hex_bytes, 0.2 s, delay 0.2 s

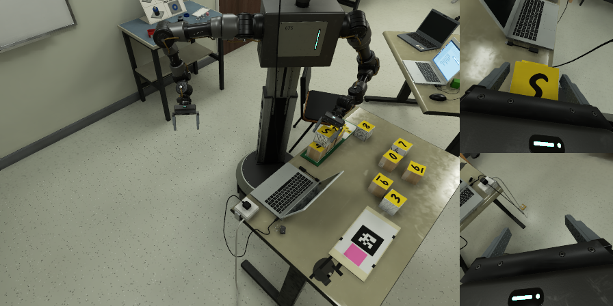R -230 1060 1148, 6 64 -76, -100 0 -8, 110. L 509 1111 1144, -54 64 -54, -71 0 71, 102. Base. Camera 1259, 0 74 67, 100 0 0

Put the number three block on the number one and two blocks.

8008008008008008000009516F27238C27FF75D131800800800
